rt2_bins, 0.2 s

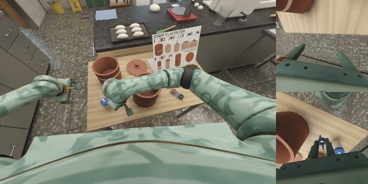R 308 69 158, 16 2 -99, -69 72 -10, 23. L 406 378 147, 39 14 -91, -92 15 -37, 110. Base. Camera 103 -4 649, 48 -4 -88, -7 -100 0

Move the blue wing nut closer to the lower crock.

0 119 134 92 123 143 146 225 128 128 128 128 128 128 0 128 128 128
